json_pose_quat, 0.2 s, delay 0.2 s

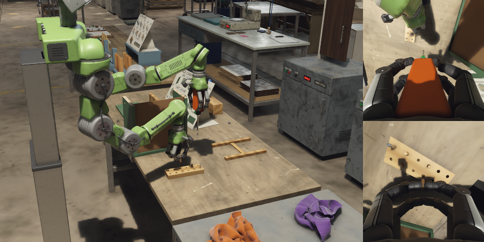R 471 -20 71, 0 0 -100, -88 -48 0, 2, tips 19 -9 130, 18 9 130, -18 5 131, -18 -6 131. L 599 36 299, 0 0 -100, -16 99 0, 35, tips 19 24 145, 18 -26 146, -18 -25 146, -18 26 146. Base. Camera -122 -1648 988, 33 86 -39, 94 -35 0
{"right": {"position": [0.471, -0.020, 0.071], "rotation": [0.000, -0.861, 0.509, 0.002], "gripper": 0.002, "thumb": [0.019, -0.009, 0.130], "index": [0.018, 0.009, 0.130], "middle": [-0.018, 0.005, 0.131], "ring": [-0.018, -0.006, 0.131]}, "left": {"position": [0.599, 0.036, 0.299], "rotation": [0.001, -0.078, 0.997, 0.002], "gripper": 0.035, "thumb": [0.019, 0.024, 0.145], "index": [0.018, -0.026, 0.146], "middle": [-0.018, -0.025, 0.146], "ring": [-0.018, 0.026, 0.146]}, "base": [0.000, 0.000, 0.000]}

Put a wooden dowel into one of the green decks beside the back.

{"right": {"position": [0.470, -0.023, 0.071], "rotation": [0.002, -0.861, 0.509, 0.002], "gripper": 0.000, "thumb": [0.019, -0.001, 0.125], "index": [0.018, -0.005, 0.122], "middle": [-0.018, -0.010, 0.121], "ring": [-0.018, 0.009, 0.121]}, "left": {"position": [0.597, 0.033, 0.300], "rotation": [0.002, -0.078, 0.997, 0.004], "gripper": 0.020, "thumb": [0.019, -0.006, 0.131], "index": [0.017, 0.018, 0.123], "middle": [-0.018, 0.018, 0.122], "ring": [-0.019, -0.017, 0.124]}, "base": [0.008, 0.017, 0.000]}
